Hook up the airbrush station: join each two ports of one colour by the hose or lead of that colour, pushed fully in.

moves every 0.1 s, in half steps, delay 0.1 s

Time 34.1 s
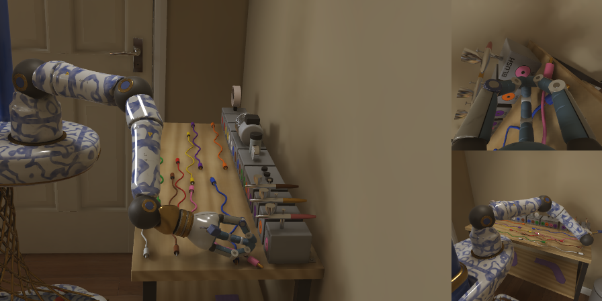C521 R522657516595531510469595497000t500493643i505502643m495502642e447591574

Rt500506496i490494493m509495493
Rt500487503i508505504m492505504
Rt500475503
hold
Rt500487501i503502502m497502502
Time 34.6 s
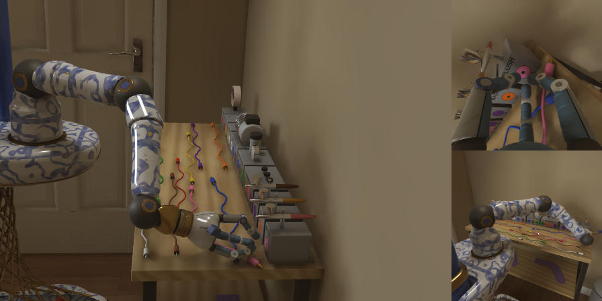C521 R522657516595531510469595497018t500474646i511505646m489505645e447591574

Rt500497500
Ri500501500
Ri499500500m501500500
hold
Ri499500500
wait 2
R498500498498500510500
R496496499498500520500
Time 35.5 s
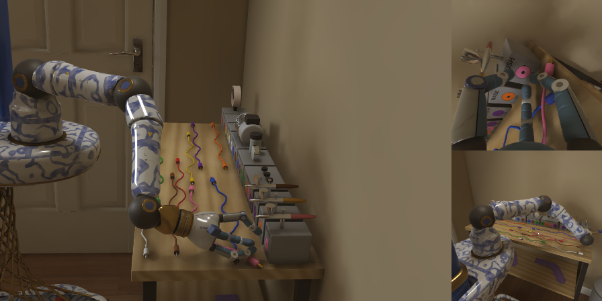C521 R522657516594532510468595497024t500468646i512507647m488507647e447591575

R496492501498500526500
R496492499498500528500
R498492500496500530500
R498492500496500530500
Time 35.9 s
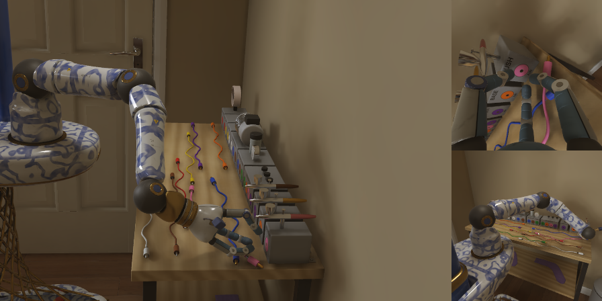C521 R521656516588547509453588496024t500468646i512507647m488507647e449586578

R496494499497500526500
R498494500498500520500
R502496500499500512500
Rt500497501
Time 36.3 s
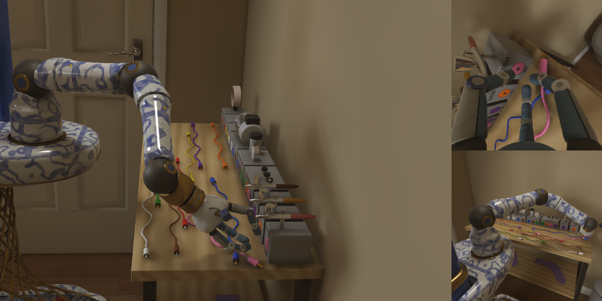C521 R520654515577563508438578494023t500470646i512507647m488507647e450583582

Rt500495502
Rt500493502
Rt500491502
Rt500491501
Rt500491500i511506500m490506500
Rt500493500i515509500m484510500
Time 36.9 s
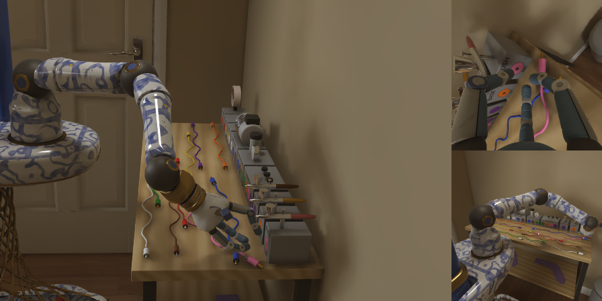C521 R520654515576564508436577494025t500467647i512507647m488507647e450583582

Rt500495499i516510500m483510500
Rt500497499i513508500m487508500
Rt500499499
Rt500500501
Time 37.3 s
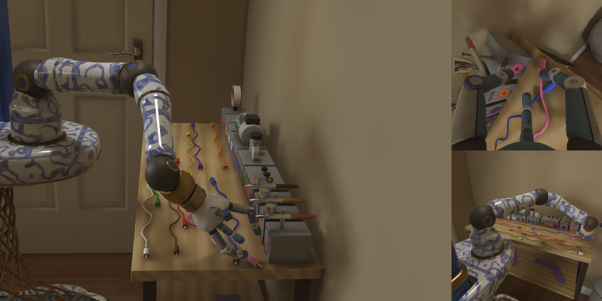C521 R520654515576564508436577494052t500467645i530517647m470518647e450583581

hold
Rt500499503
Rt500498503
Rt500497503
R505504505t500496501
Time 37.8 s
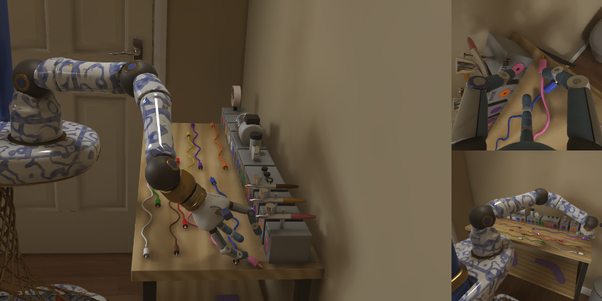C521 R520654515576564508436577495055t500469648i533519647m467519647e450582581

Rt500495499
Rt500496497
R503500505t500496496
R487484503498498508500t500495496
R471464502497498514500t500495499
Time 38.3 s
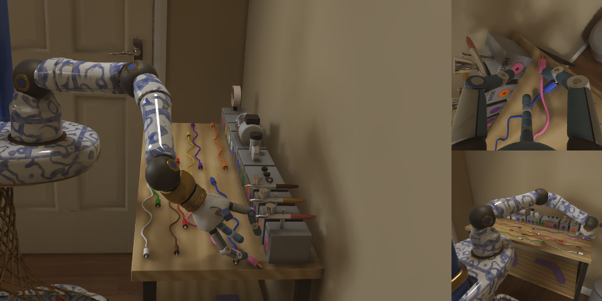C521 R520654515576564508436577495055t500468645i533519647m467519647e450583581

R461446500497498524500t500497502e501458525
R460438496497500532500t500502503e501462525
R468444497496500528500t500504503e498464520
R476456499497500522500t500503501
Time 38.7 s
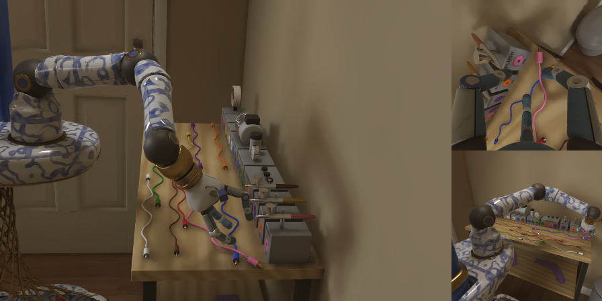C521 R512644515565576507425565493058t500464646i533519647m467519647e450575586

R486476497499500512500t500502500
hold
hold
hold
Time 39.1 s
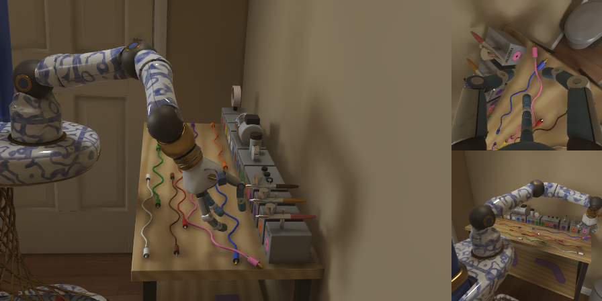C521 R509638514557582506419557492056t500467647i533519647m467519647e450572587

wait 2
Ri482490500m517490500
Ri484490501m516491501
Ri483490499m517490500
Rm510494499
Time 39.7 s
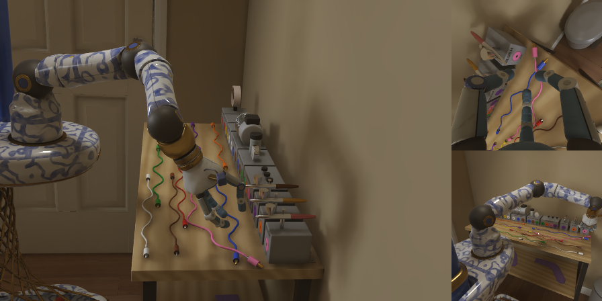C521 R509638514557582506419557492036t500468647i519511648m480512648e450572587

hold
hold
hold
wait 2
R502508502500508498500
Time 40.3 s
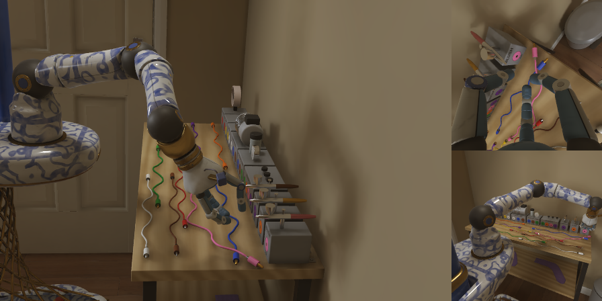C521 R509638514557582506419557492025t500468646i512507646m488507647e450572587

R503512505501516496500
R507516508499524494500
R507518508498530491500
R507520508498532489500
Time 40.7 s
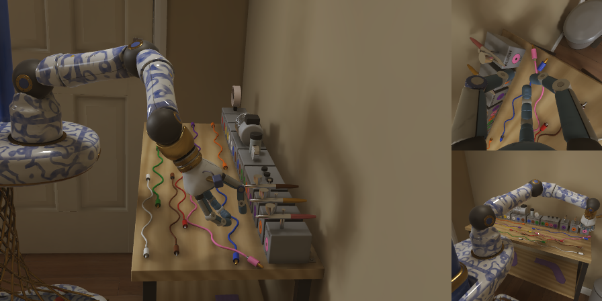C521 R509640514560580500420560501025t500468646i512507646m488507647e451571591

R507520508498532489500
R507522508498532491500
R507522508498532491500
R507522508496532491500
